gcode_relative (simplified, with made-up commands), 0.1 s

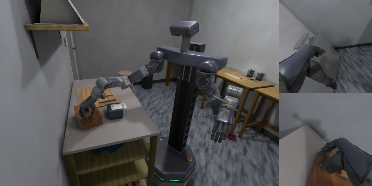R 702 -238 101, 0 0 -100, 96 -29 0, 19, tips 17 29 124, 31 59 126, 9 66 125, -10 41 63, -21 40 57. L 341 421 171, 20 3 -98, -96 -17 -20, 96, tips 15 12 123, 21 -106 124, 4 -106 125, -13 -107 122, -28 -104 102. Base. Camera 1046 569 680, -64 -64 -44, -72 70 3

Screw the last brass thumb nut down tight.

T1 G91 G1 X0.0 Y0.0 Z0.0 A0.0 B0.0 C0.0 S0.0
T1 M100 (thumb) 2.0 7.4 -1.8
T1 M100 (index) -2.8 -4.3 -1.1
T1 M100 (middle) -0.5 -4.9 -1.1
